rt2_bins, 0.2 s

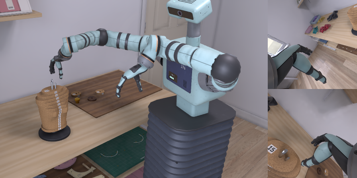R 561 -371 1058, 3 -1 -100, 26 -97 1, 63, tips 13 2 105, 18 78 106, 3 79 105. L 431 119 1155, 0 0 -100, -100 0 0, 81, tips 13 10 103, 18 -89 104, 3 -90 105. Base. Camera 984 1028 1668, -48 -77 -42, -86 51 6

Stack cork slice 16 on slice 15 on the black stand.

0 109 101 108 128 129 128 49 128 125 128 128 130 128 129 128 128 128 128 128 128 128 128 0 128 128 128 128 128 128 128 128 128 128 128 128
